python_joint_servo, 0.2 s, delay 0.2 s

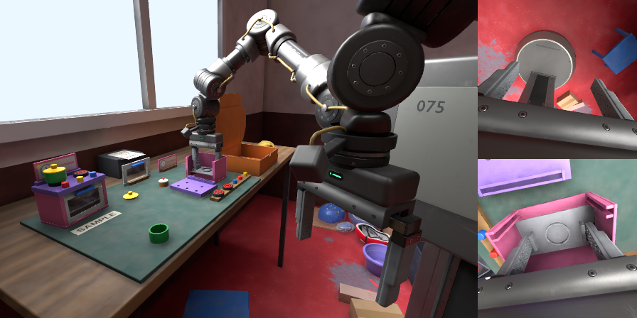R joints 2 126 -44 111 -41 21 -111, 259 -657 852, 0 0 -100, 59 -81 0, 81. L joints 131 -8 -102 122 -53 26 -136, 314 -39 931, 0 0 -100, 0 -100 0, 110. Torso joints 597. Camera 537 125 1122, -44 -85 -28, -89 46 2
right.servo_j([0.038, 2.199, -0.775, 1.934, -0.708, 0.366, -1.940])
right.gripper.move(0.081)
left.servo_j([2.290, -0.132, -1.773, 2.121, -0.924, 0.448, -2.382])
left.gripper.move(0.110)
torso.move(0.597)

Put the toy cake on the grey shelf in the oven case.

right.servo_j([0.074, 2.316, -0.741, 1.920, -0.746, 0.507, -1.950])
